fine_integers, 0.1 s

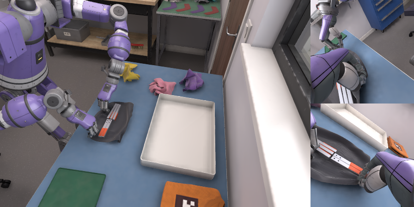R 394 -228 35, 2 3 -100, 100 -1 1, 0, tips 15 48 121, 22 55 126, 4 54 124, -12 49 122. L 379 -42 13, -4 -3 -100, 17 98 -4, 0, tips 17 -49 117, 21 -59 124, 4 -59 123, -13 -63 122. Base. Camera 790 -712 762, -15 71 -69, 97 24 3
39356,-22794,3452,-22233,-22046,-491,0,1498,4767,12100,2205,5542,12551,370,5362,12418,-1217,4936,12186,37905,-4244,1288,-2735,-30953,536,0,1706,-4860,11735,2069,-5882,12362,401,-5904,12272,-1263,-6251,12159,0,0,0

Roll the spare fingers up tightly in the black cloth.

39386,-22806,3425,-22232,-22042,-489,0,1973,7496,10472,1941,3331,11477,471,4394,11975,-1218,4974,12187,37775,-4527,888,-2699,-30917,468,0,1706,-5460,11635,2069,-4782,12062,408,-5543,12254,-1252,-5848,12126,1,12,2
